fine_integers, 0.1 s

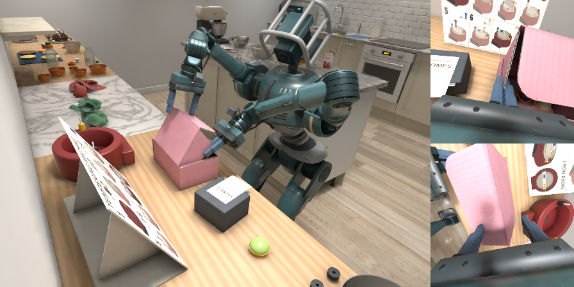R 528 -26 1089, 29 1 -96, 96 0 29, 79. L 509 113 993, 88 -2 -48, -2 -100 0, 3. Base. Camera 950 776 1476, -51 -71 -49, -83 56 4
52760,-2640,108934,20596,20683,3190,7931,50912,11274,99264,26942,-333,15900,255,0,0,0

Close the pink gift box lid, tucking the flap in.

54311,-2647,106545,20845,20921,2797,3927,50940,11296,99317,26951,-278,15854,317,7,9,0
